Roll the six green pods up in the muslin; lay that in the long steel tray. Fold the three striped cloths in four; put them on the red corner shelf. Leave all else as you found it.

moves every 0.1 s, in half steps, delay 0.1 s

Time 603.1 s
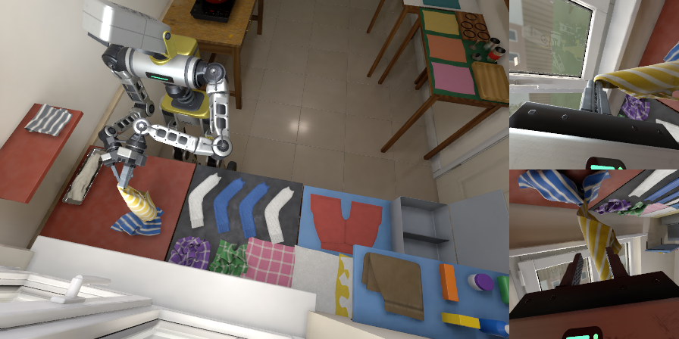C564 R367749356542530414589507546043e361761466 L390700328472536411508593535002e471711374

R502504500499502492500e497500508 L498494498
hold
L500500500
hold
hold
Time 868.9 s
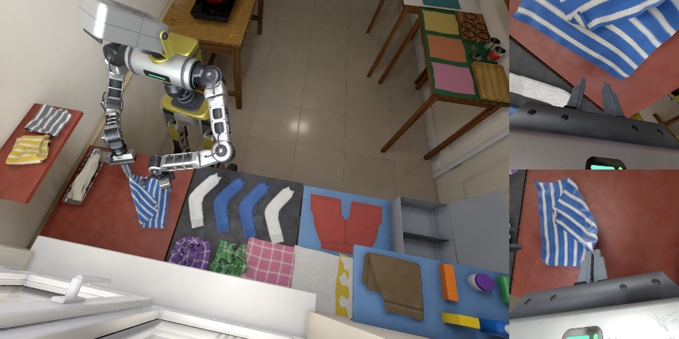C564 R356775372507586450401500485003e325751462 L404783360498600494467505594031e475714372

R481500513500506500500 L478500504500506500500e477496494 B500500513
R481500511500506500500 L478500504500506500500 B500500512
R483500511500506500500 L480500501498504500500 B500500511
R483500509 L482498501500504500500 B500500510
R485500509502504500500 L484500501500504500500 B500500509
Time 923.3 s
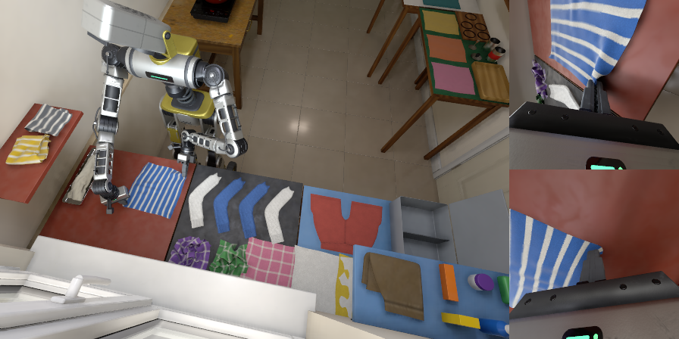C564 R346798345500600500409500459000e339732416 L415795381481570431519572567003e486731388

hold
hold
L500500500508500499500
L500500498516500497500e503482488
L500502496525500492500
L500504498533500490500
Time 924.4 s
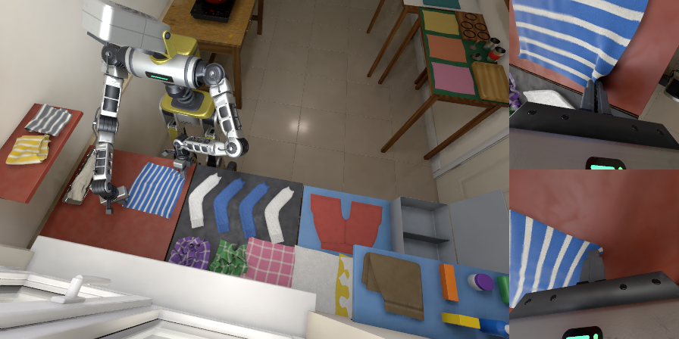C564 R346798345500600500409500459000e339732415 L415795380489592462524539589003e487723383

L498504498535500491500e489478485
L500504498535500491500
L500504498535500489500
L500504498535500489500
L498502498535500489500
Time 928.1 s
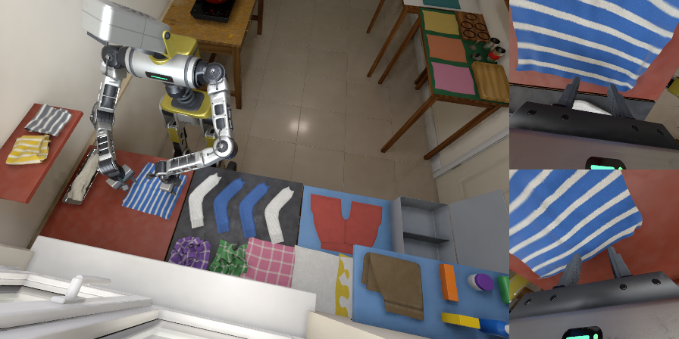C564 R352790366500600500442500419048e325741433 L410789361500600500527500596051e477712375

R504502522502466500500 L495504486
R503502520500468500504 L497504484
R501502516500476500500 L497502488
R501502512500482500500 L497502492
hold
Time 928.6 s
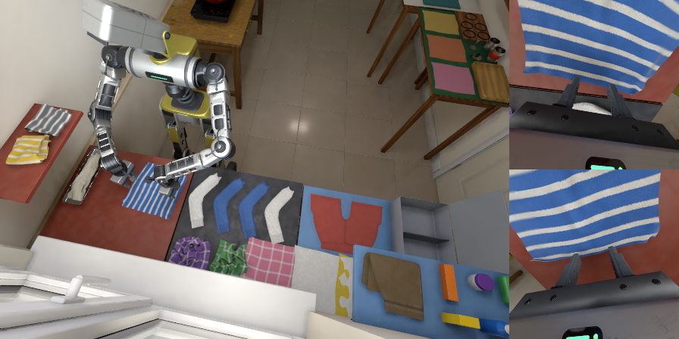C564 R353791371500600500469500405052e321741436 L409791357500600500527500596051e475713375

R500500502
hold
hold
hold
Re510508501
Re521518507
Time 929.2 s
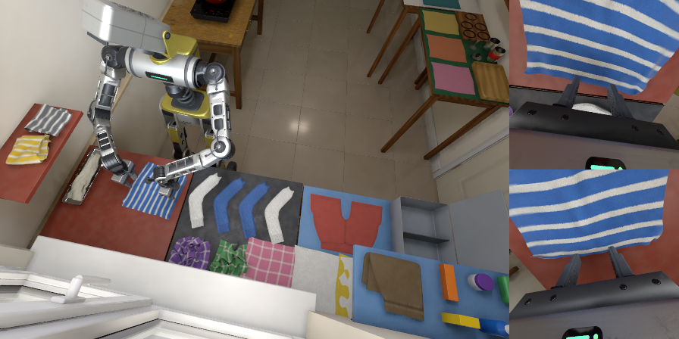C564 R353791372500600500472500404052e321741437 L408791357500600500527500596051e474713375

Re523518506
hold
hold
R502510498500498500500 L500510500
R502518498 L500520500
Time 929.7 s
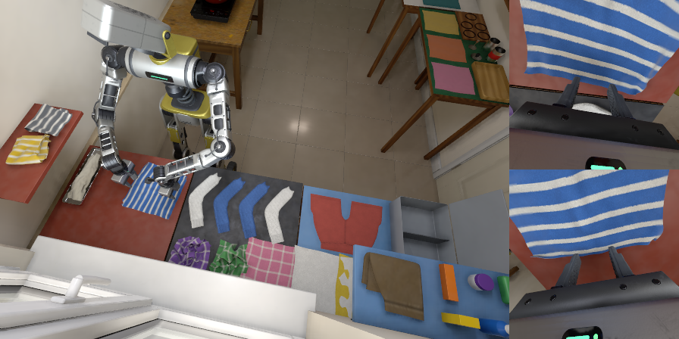C564 R353791372500600500472500404052e324744438 L409791357500600500527500596051e474713375

R502522500 L500524500
R502520500 L500522500
R502512500 L500514500
hold
L500500500
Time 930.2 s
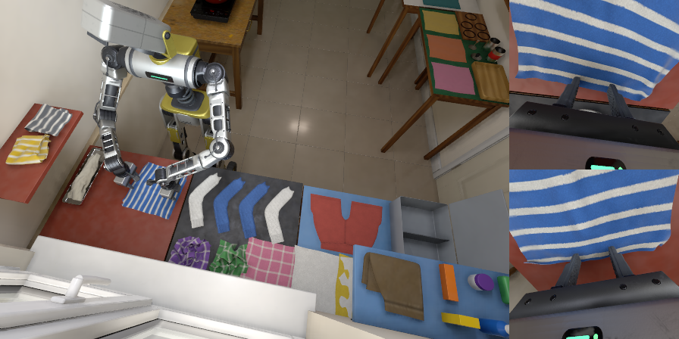C564 R353796372500600500473500404052e325744438 L409796356500600500527500596051e473716376

R500500500
R500502500 L500502500
R500510500 L500508500
R500516500 L500512500
R500514500
R500510500
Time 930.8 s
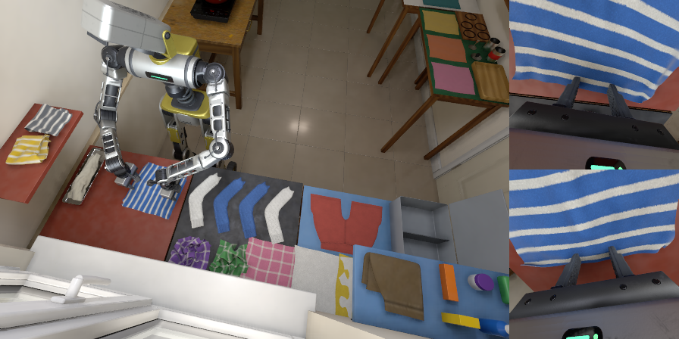C564 R353798372500600500473500404052e326745438 L409798357500600500527500596051e473716376

hold
L500504500
R500508500 L500506500
R500506500500498500492 L500504498500500500493
L500504498
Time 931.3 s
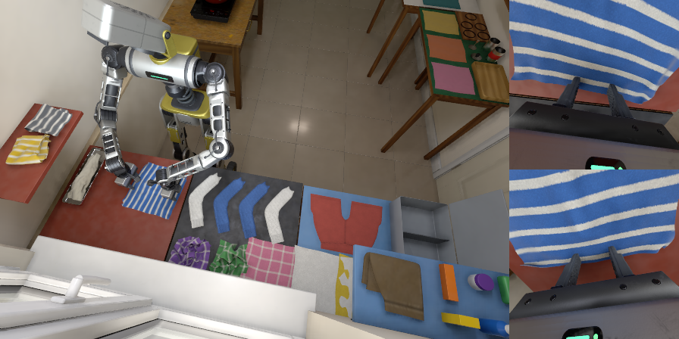C564 R353798372500600500473500404050e326745438 L409798357500600500527500596051e473717377

hold
L500504500
R500506500500500500496 L500506500500500500496
hold
R500508502500500500493 L500506500500500500494
hold
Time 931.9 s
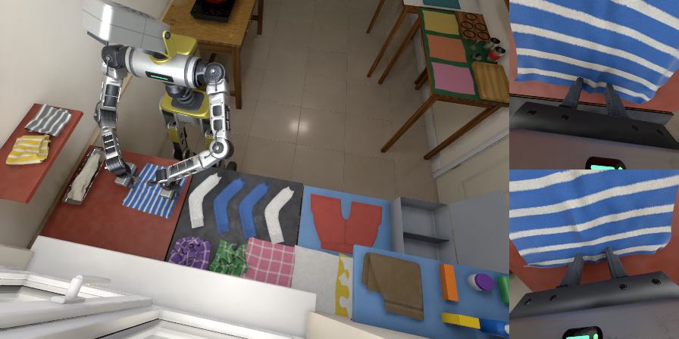C564 R353798371500600500474500403041e326745438 L408798356500600500527500596040e472717377

R498508502502500500496 L500506500502500500495
hold
R498508500500500500493 L502506502500500500494
hold
R498508502502502500496 L502506500500500498495
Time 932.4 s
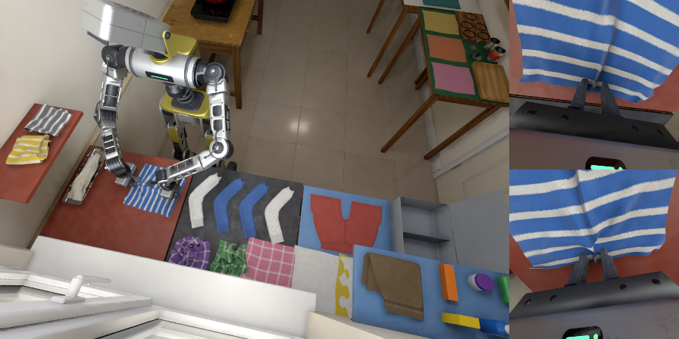C564 R353798371500600500474500403024e326745438 L408798356500600500527500596024e472717377

hold
R498508502500500500493 L502506500500500500494
hold
R498508502502500500495 L502506500502500500495
hold
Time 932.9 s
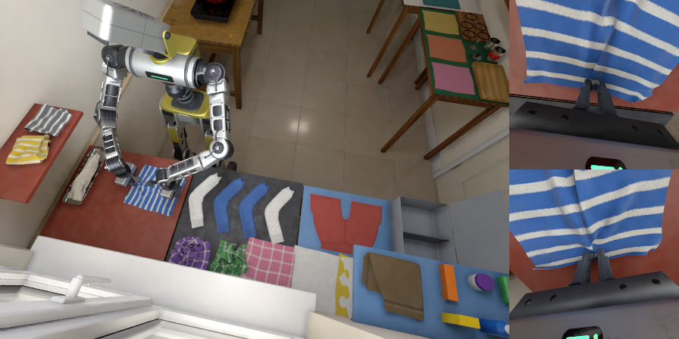C564 R353798371500600499473499404014e326745438 L408798356500600500527500596014e473717377

R500508502502500500497 L500508500500500498497
hold
hold
R498510502 L502506500
hold
R498508502
hold
hold
L502508500
hold
hold
hold
R498510502
L502506500
hold
R498508502 L502508500
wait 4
R498510502 L502506500
hold
L502508500
R498508502
hold
hold
hold
R498510502
L502506500
hold
R498508502 L502508500
hold
hold
hold
R498510502
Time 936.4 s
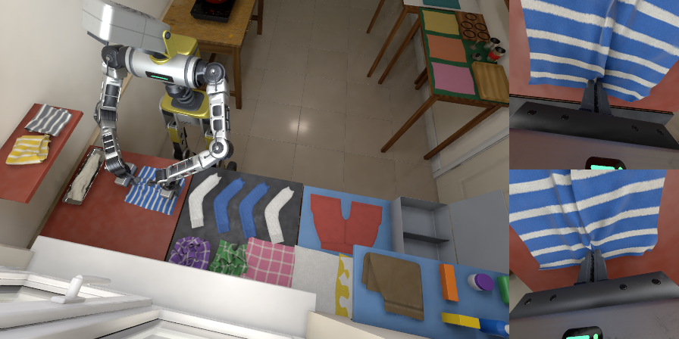C564 R353798371500600500473500404003e326745438 L408798356500600500527500596003e472717377

hold
hold
R498508502
hold
hold
R498510502 L502506500
hold
hold
R498508502 L502508500
hold
hold
hold
R498510502
hold
hold
R498508502
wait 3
R498496502498500502500 L502494500500498500500
R498480502496500502500 L502478500496498502500
R498460500494500502500 L500458498494500502500
R500448498490500503500 L500448498492500503500
R498446494482500505500 L495446492482500505500
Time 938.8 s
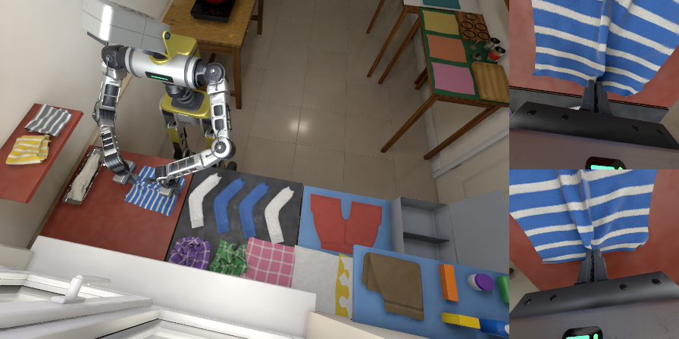C564 R353792372499600496474496404003e324744439 L408792356499600497527503596003e475715376

R493448490473500508500 L495448488473500508500
R493448488469500508500 L495448488469500508500
R493448486469500508500 L493448486467500508500
R491454481467500510500 L491452481467500508500
R490460475467500510500 L488460475467500508500
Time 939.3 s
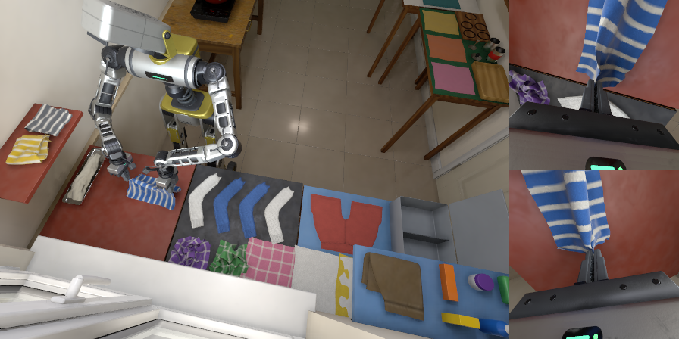C564 R351777368491595469475468409003e319743443 L407777353492595470525532591003e481709375

R488466469469500508500 L488466469467500510500e504488498
R487470463469500508500 L487470463469500510500
R485472461467500508500 L485472461469500508500
R485474463467500508500 L485474463469500508500
R488480471475500508500 L488478471475500508500
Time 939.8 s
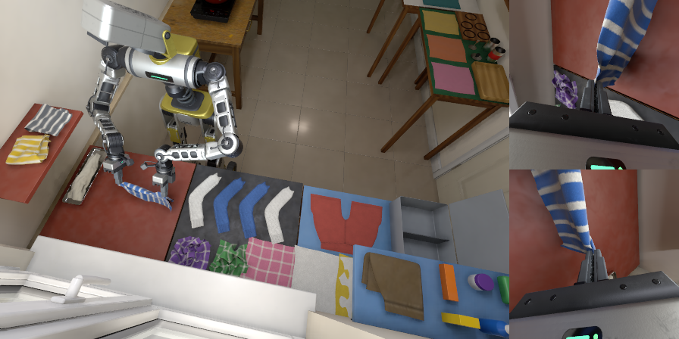C564 R348768359484579442479439423003e315742447 L403768344484580442521560577003e482706374

R492484479484500505500 L493486480482500505500
R497492488492500503500 L495494490
L500498496498500500500
R500500502498500500500
L500500500
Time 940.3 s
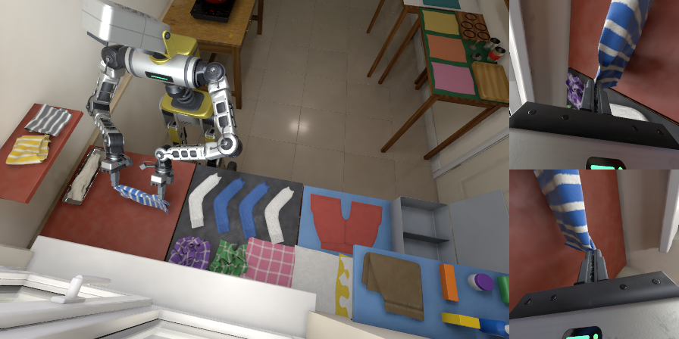C564 R347765355481572433481431430003e315742448 L402765340481572434519569570003e482707375

R500500500
hold
hold
hold
hold
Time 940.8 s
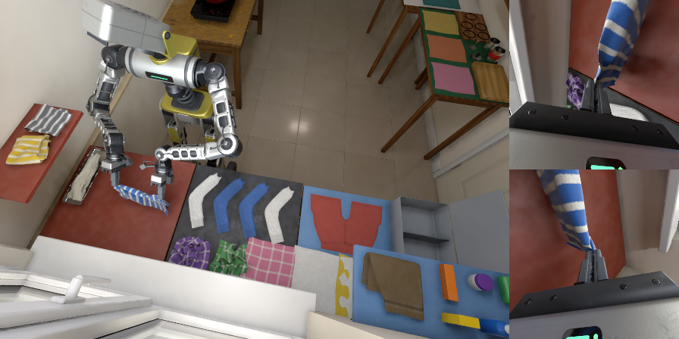C564 R347765355481572433481430431003e315742448 L402765340481572434519569570003e482707375

hold
hold
hold
hold
hold
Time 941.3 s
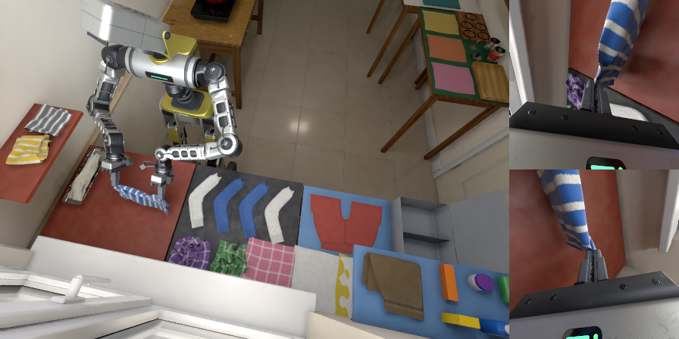C564 R347765355481572433481430431003e315742448 L402765340481572434519569570003e482707375

hold
hold
hold
hold
hold
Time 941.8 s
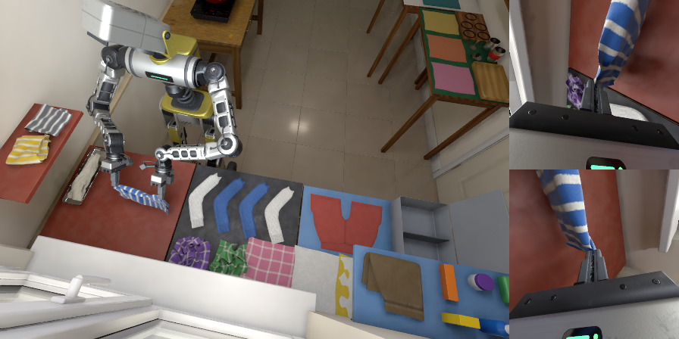C564 R347765355481572433481430431003e315742448 L402765340481572434519569570003e482707375

hold
hold
hold
hold
hold
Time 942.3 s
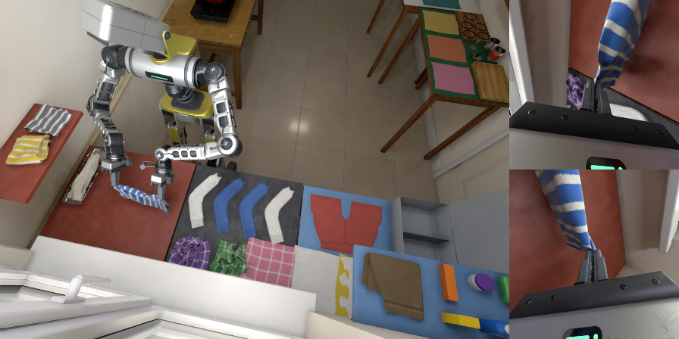C564 R347765355481572433481430431003e315742448 L402765340481572434519569570003e482707375

hold
R497504490498500500500 L497504490496500500500
R495510480496500500500 L495510482492500501500
R495522482494500502500 L495524486492500503500
R499530492492500503500 L498532494494500502500
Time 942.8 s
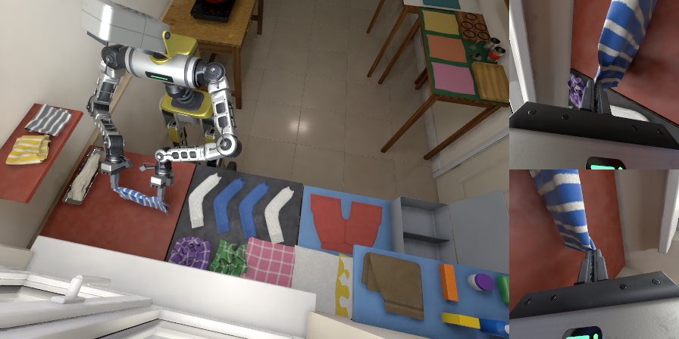C564 R346767352481570431481429432003e315742448 L401767337481570431519572567003e481708375

R505530514 L503530514496500500500
R508526531 L508524531
R509520539 L511520539
R511518541 L513518539
R513518541 L513518539e506510506
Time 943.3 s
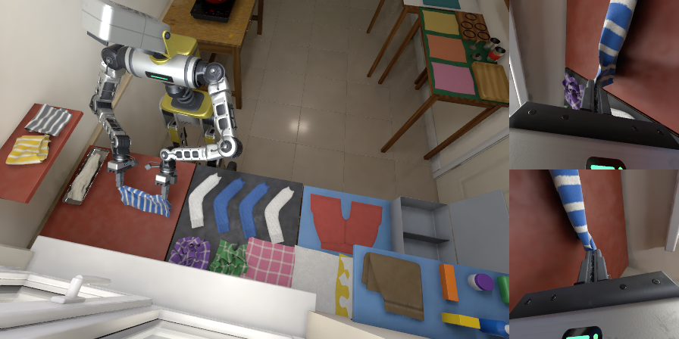C564 R348774359480568430482427434003e315745454 L403774344481568429518573566003e481714377

R511520539 L511520541e504512506
R511520539 L511520539e505516508
R511520539 L511522539e505518510
R511522539 L511522539e505518510
R511522539 L511522539498500500500e505518510
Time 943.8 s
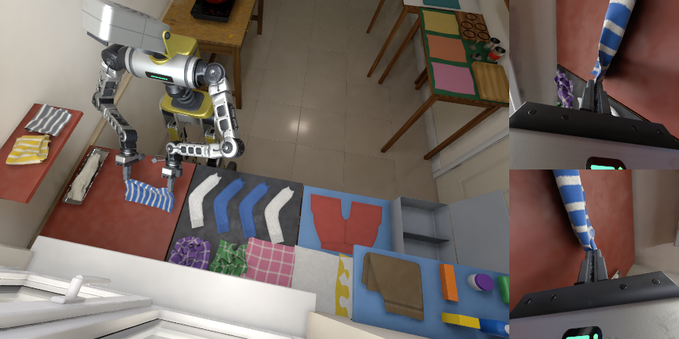C564 R351779370480568430482427434003e315747463 L406780355481568429518573566003e483718379

R511522539 L511520539
R511520539498500500500 L511520539
R513520539 L511520539
R511522539 L511522539498500500500
R511522539 L511522539
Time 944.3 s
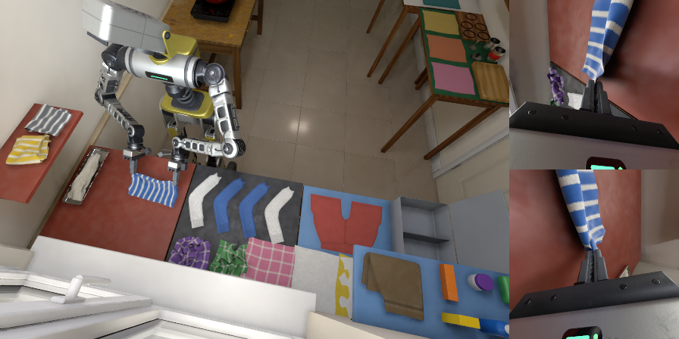C564 R354785381480568429482426435003e315747471 L409785366480567429518574565003e484723382

R511522539498500500500 L511522539
R511522537 L511524539
R511522537 L511524537e497518510
R511524539 L509522537e495518510
R511524537 L509522537e497520514
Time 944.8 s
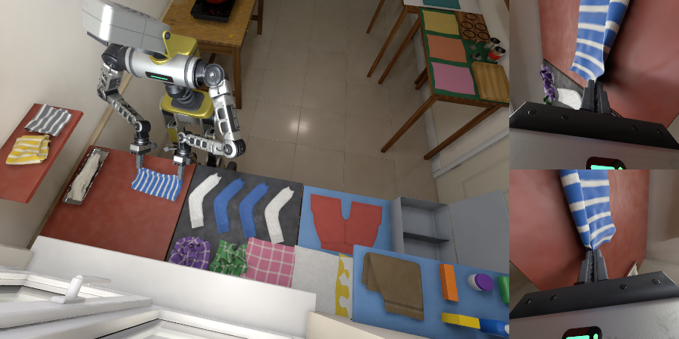C564 R357791392480567428482426436003e316747480 L412792376480567428518574564003e484729386

R508518529 L508518529e499516512
R505512520 L507512520e501510508
R503506510 L503506510e500504504
R500502502 L500502504e500502500
hold
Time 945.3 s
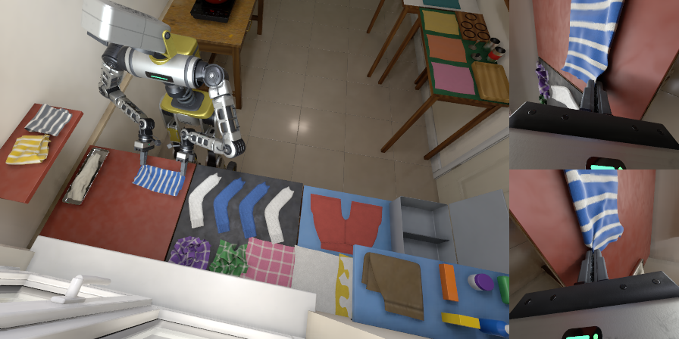C564 R359795398480567428482426436003e317747485 L413795382480567428518574564003e483733389

hold
hold
hold
B496500500
B483500500
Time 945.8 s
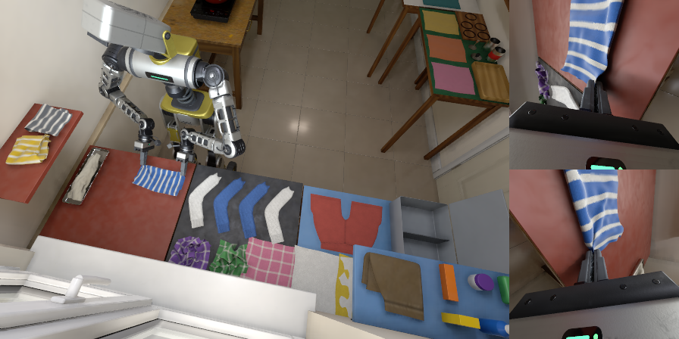C564 R359795398480567428482426436003e316747485 L413795383480567428518574564003e483733388

B468500500
B457500500
B455500500
B463500500
B478500500
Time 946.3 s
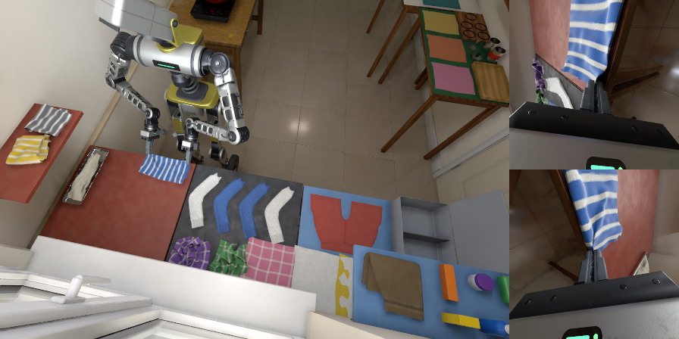C564 R363795417480567428482426436003e321747501 L418795402480567428518574564003e487733405

hold
hold
hold
hold
hold
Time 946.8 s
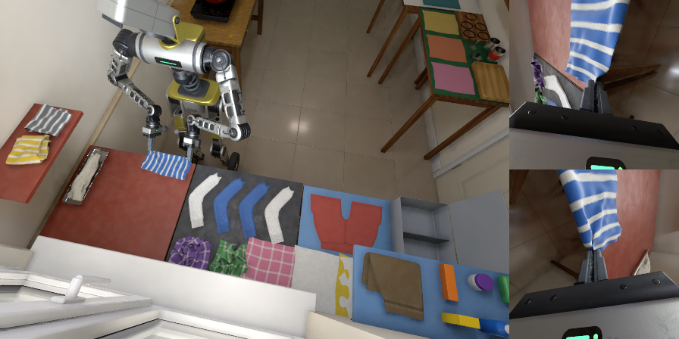C564 R364795419480567428482426436003e322747507 L419795404480567428518574564003e489733411

hold
L500494504500500500511
L503486508500500500519
L505478516
L508472521500502500505
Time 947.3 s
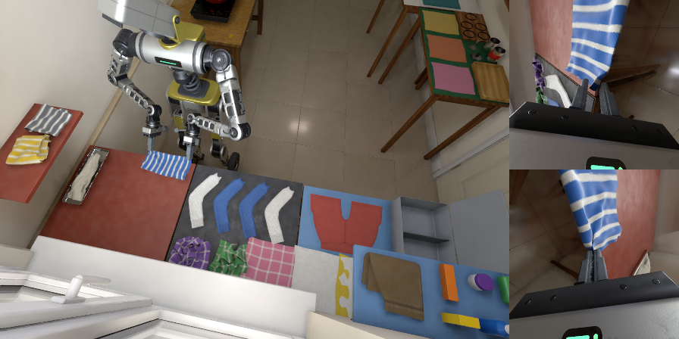C564 R364795420480567428482426436003e322747507 L419793406480567428518574564022e489733410

L515476513496510502500
L520484495494518502504
L523492482492526505500
L524496478490530505503
L522498476490530505500
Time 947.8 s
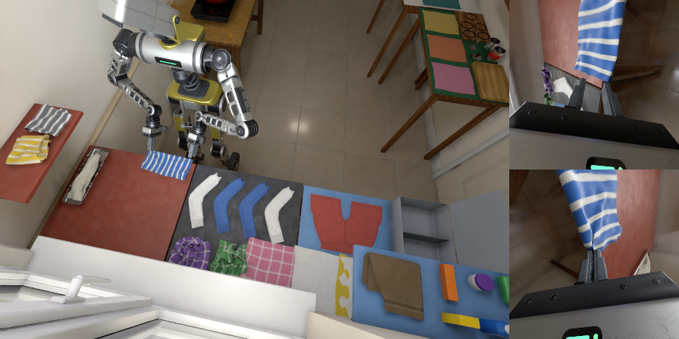C564 R364795420480567428482426436003e322747507 L424788406467563429526578557034e497727410

L520500476492530505500e563462513
L510502477494530504500e562472522
L500502478494530504505e550478522
L494502476494530504500e540480519
L494504476494530504500e533484518
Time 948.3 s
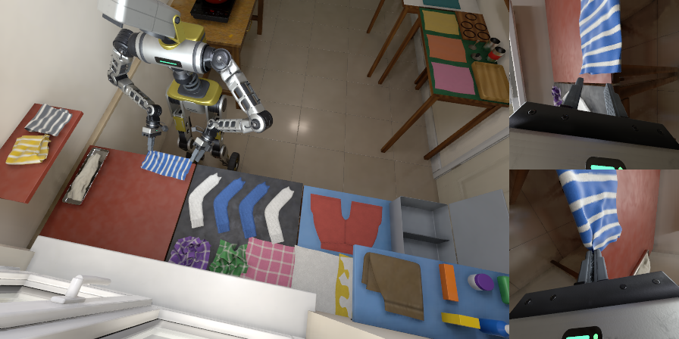C564 R364795420480567428482426436003e322747507 L427788399445556438537583542039e513718413

L497504482496524504500
L499502490498516504500
L500500496498508502500
L500500498
hold
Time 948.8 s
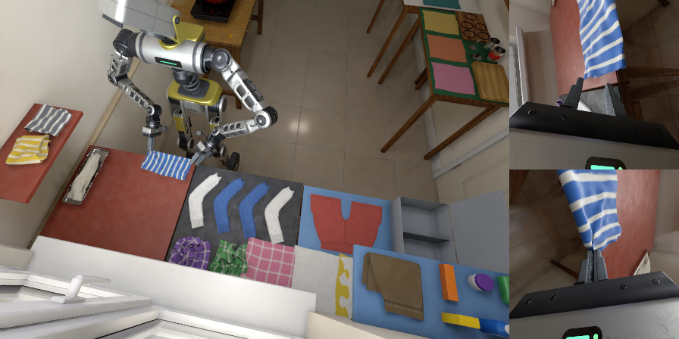C564 R364795420480567428482426436003e322748507 L427789396434553446541585533039e518715416

hold
L494500494506498494495
L489498487511498487483
L485496481515498483500
L482496479518496479489
L482496479520496476500
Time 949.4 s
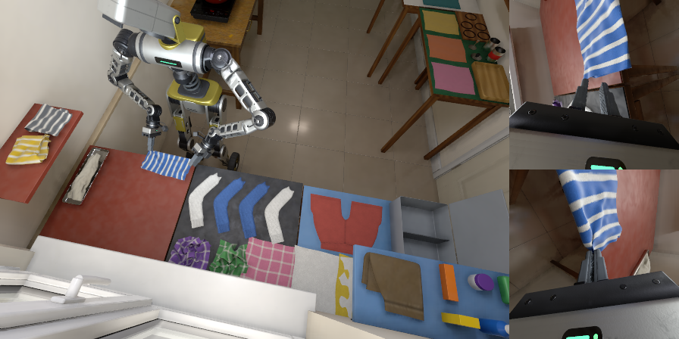C564 R364795420480567428482426436003e322748507 L425789393440562449547579540022e515712411

L482500479520496476497
L482506479520496476500e445464460
L483510483520494476494e443472466
L481510483522494476500e444476470
L481512483522494476500e444480474
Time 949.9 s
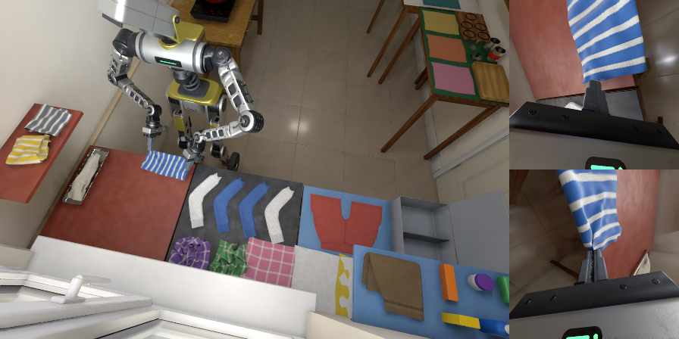C564 R364795420480567428482426436003e322747507 L419789388458582461560558555000e501702400

L485516485522496476500e442482478
L489520487522496476500e443486482
L491522489522498478500e447498488
L493524488520500478500
L497518490517500483500
